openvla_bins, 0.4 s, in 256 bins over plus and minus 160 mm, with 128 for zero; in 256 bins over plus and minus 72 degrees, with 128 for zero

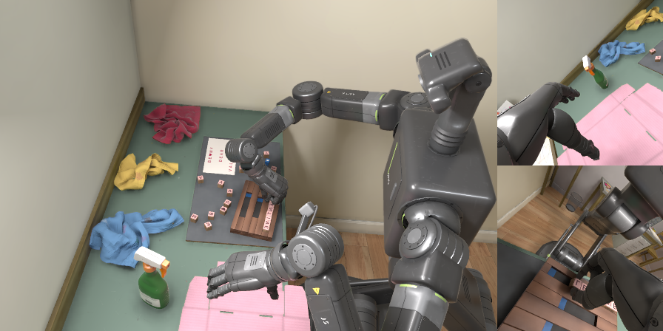R 75 107 1286, -5 71 70, 97 19 -13, 9, tips 15 30 124, 15 63 126, 7 45 63, -10 42 56, -22 41 51. L -7 239 812, -8 71 70, 97 21 -10, 96, tips 15 12 123, 21 -106 124, 4 -106 125, -13 -107 122, -28 -104 102. Base. Camera 1014, 8 -71 -70

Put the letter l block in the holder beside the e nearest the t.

128 128 128 128 128 128 51 128 123 129 128 132 128 127 128 133 128 126 133 128 127 132 128 128 128 128 128 128 255 128 128 128 128 128 128 128 128 128 128 128 128 128 128 128 128 128 128
